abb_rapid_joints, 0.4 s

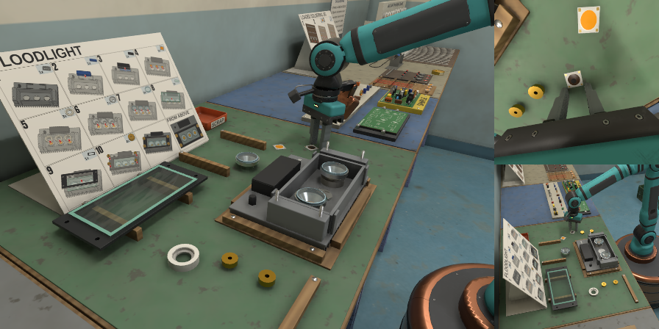R joints -21 1 115 0 64 123, 595 201 12, 0 0 -100, 98 -21 0, 31. Camera 86 911 388, 66 -59 -47, -65 -76 4
MoveAbsJ [-20.6,0.9,114.7,0.0,64.5,122.9], vmax, fine, tool0;
g_MoveTo 30.7;

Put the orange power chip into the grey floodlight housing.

MoveAbsJ [-20.6,0.7,114.2,0.0,65.2,122.9], vmax, fine, tool0;
g_MoveTo 42.4;
